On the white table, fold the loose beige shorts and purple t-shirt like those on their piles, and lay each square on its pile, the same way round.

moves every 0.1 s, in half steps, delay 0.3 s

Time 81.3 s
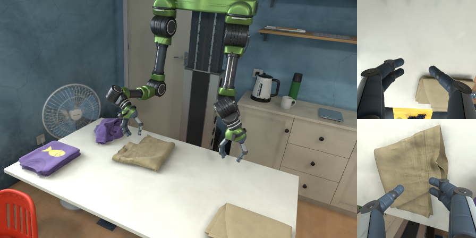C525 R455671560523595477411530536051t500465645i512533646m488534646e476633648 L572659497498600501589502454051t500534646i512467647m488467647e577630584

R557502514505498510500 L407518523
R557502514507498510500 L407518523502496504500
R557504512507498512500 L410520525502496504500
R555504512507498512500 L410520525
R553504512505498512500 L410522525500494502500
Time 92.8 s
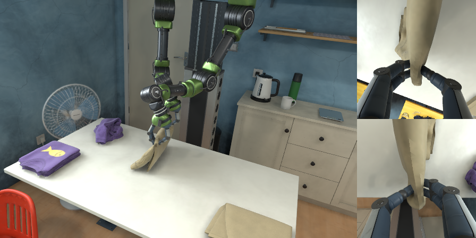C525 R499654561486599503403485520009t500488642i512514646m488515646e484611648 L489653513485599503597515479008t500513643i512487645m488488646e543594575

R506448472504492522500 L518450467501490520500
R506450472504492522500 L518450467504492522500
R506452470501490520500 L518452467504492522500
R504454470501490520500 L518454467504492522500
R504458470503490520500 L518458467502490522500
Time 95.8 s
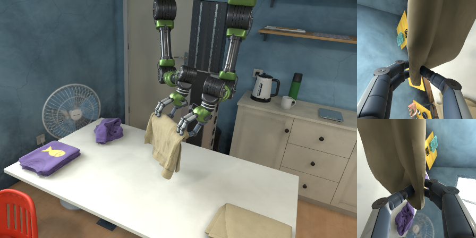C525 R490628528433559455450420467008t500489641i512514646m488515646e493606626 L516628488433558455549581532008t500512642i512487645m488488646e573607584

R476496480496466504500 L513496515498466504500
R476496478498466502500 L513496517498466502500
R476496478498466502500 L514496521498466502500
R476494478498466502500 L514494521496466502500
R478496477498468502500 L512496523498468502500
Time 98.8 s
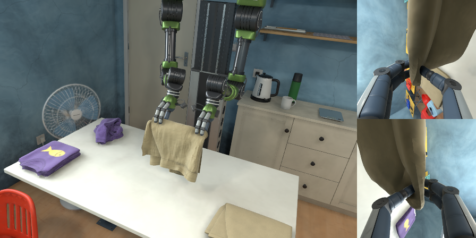C525 R495627506465553423477415452007t500489641i512513646m488514646e502608622 L539627485464553423523585548008t500512642i512487645m488488646e593611592

B507565500
B508567500
B508568500
B508569500
B508568500
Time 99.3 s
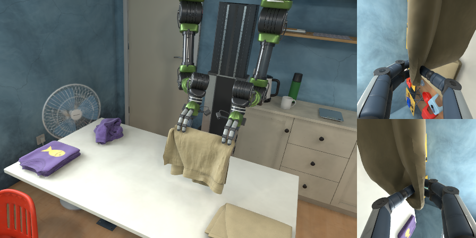C525 R519627491465553423477415452007t500489641i512513646m488514646e523608609 L563627470464553423523585547008t500512642i512487645m488488646e615611579

B508565500
B507562500
B507558500
B506553499
B506546500
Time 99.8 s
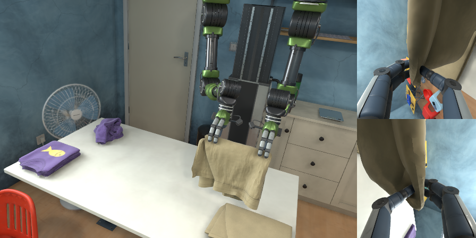C525 R550627472464553423477415452007t500489641i512513646m488514646e553608591 L594627452464553423523585548008t500512642i512487645m488488646e645611560

B505540500
B504532500
B502525499
B502516500
B501508500
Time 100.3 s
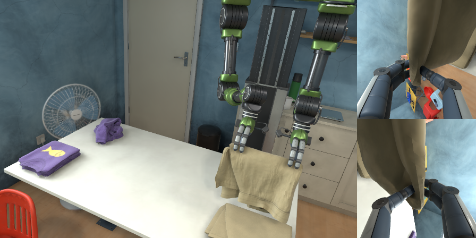C525 R572627458464553423477415452007t500489641i512513646m488514646e578608575 L616627438464553423523585548008t500512642i512487645m488488646e670611545

hold
hold
hold
hold
hold
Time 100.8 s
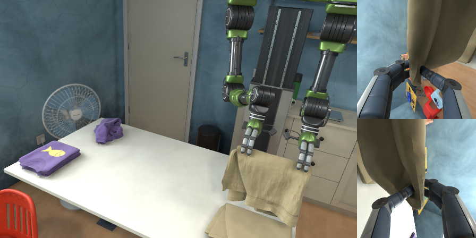C525 R575627456464553423477415452007t500489641i512513646m488514646e582608573 L619627436464553423523585547008t500512642i512487645m488488646e674611542

hold
hold
hold
hold
hold
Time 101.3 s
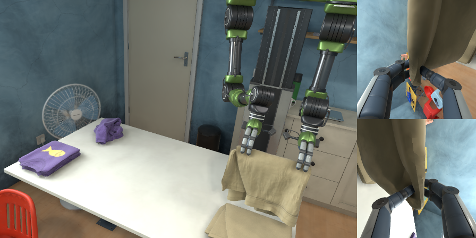C525 R575627456464553423477415452007t500489641i512513646m488514646e582608573 L619627436464553423523585548008t500512642i512487645m488488646e674611542

hold
hold
hold
R500498502 L500498502
R498498498 L498498498
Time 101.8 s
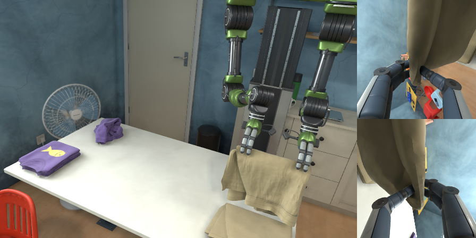C525 R575627456464553423477415452007t500489641i512513646m488514646e582608573 L619627436464553423523585547008t500512642i512487645m488488646e674611542

R495498490 L495498490
R491498483 L491498483
R486498475 L488496473
R483498465 L485498465
R479498457 L481496457
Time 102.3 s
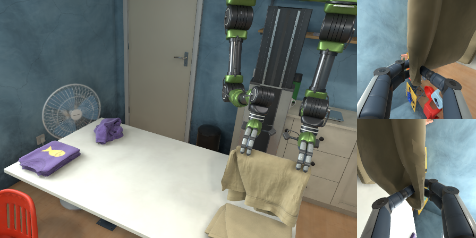C525 R575627455464553423477415452007t500489641i512513646m488514646e582608572 L619627434464553423523585547008t500512642i512487645m488488646e673611541

R476498448 L478498449
R472496442 L474496442
R469496436 L473498438
R469496436 L471498434
R469498436 L471498434
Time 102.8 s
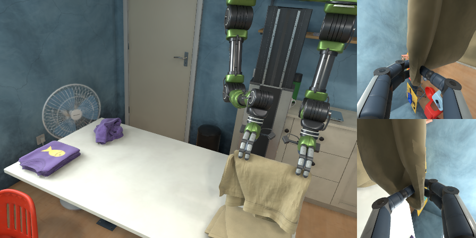C525 R570627446464553423477416452007t500489641i512513646m488514646e581605563 L615627425464553423523585547008t500512642i512487645m488488646e669609533

R469498436 L471496436
R469498436 L471496436500498500500
R469496436 L471496436
R469498436 L471498436
R469498436 L471500436
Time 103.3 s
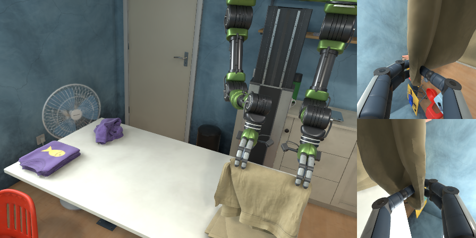C525 R564627432464553423477415452007t500489641i512513646m488514646e580599551 L608627411464553423523585548008t500512642i512487645m488488646e663605521

R469502436 L471502436
R469506438 L471504438
R472508444 L474508444
R474510450 L476508450
R479508457 L481510457
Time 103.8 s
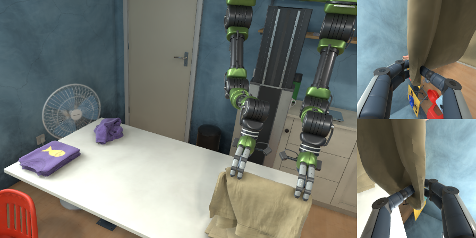C525 R559628419464553423477415452007t500489641i512513646m488514646e578592542 L603628399465553423523585548008t500512642i512487645m488488646e658599511

R481508465 L483506465
R486506475 L488506475
R489504483 L491502483
L495500490
hold
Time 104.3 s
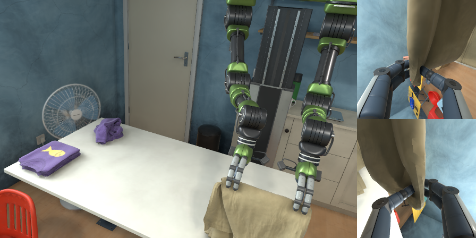C525 R554630409464553423477415452007t500489641i512513646m488514646e575581530 L598630388465553423523585548008t500512642i512487645m488488646e653592500

hold
hold
hold
hold
hold
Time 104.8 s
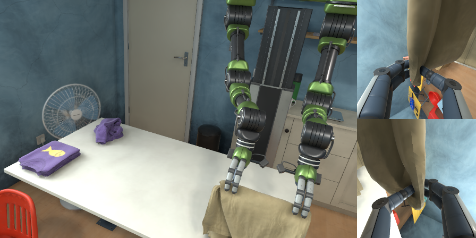C525 R553631407464553423477415452007t500489641i512513646m488514646e575579528 L597631387465553423523585548008t500512642i512487645m488488646e652590499

hold
hold
hold
hold
hold
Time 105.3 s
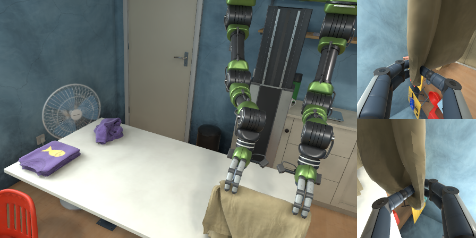C525 R553631407464553423477415452007t500489641i512513646m488514646e575579528 L597631387465553423523585548008t500512642i512487645m488488646e652590499

R501502508 L503502508500500502500
R503508512 L505508512
R507516520 L509516519
R512524527498498502500 L512522525
R515532535 L516532533
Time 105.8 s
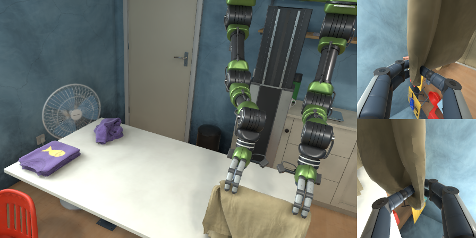C525 R553631407464553423477415452007t500489641i512513646m488514646e575579528 L597631387464553423522585548008t500512642i512487645m488488646e652590499

R517538541 L519538539
R517540543 L521542543
R517544545498500500500 L521544545
R517544545 L521544543
R517546545 L519544543498500502500
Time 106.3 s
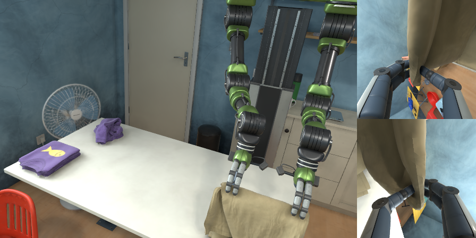C525 R556638413465553423478415452007t500489641i512513646m488514646e576586535 L600638393464553423522585548008t500512642i512487645m488488646e655595505

R517544543 L519544543
R517544543498500502500 L519544545
R517540541 L519540541
R515534535 L517534535498500500500
R510526529 L512526527
